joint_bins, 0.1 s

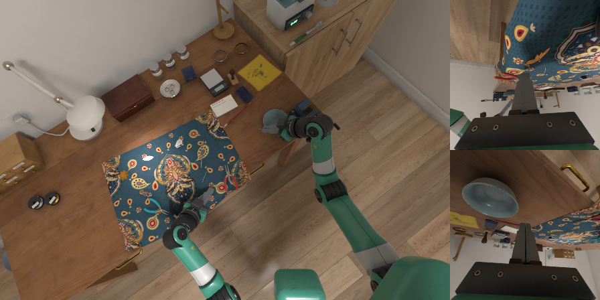R joints 31 53 85 -151 104 151, 540 -384 826, 65 17 -74, -25 97 1, 0. L joints -11 60 52 -139 87 124, 552 -67 781, 21 -70 -68, 96 28 0, 0. Torso joints 95. Base. Camera 353 -63 1697, 28 -17 -95, -74 -66 -10

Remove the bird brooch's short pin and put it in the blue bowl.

131 128 127 125 125 129 7 128 128 128 128 128 128 0 128 128 128 128
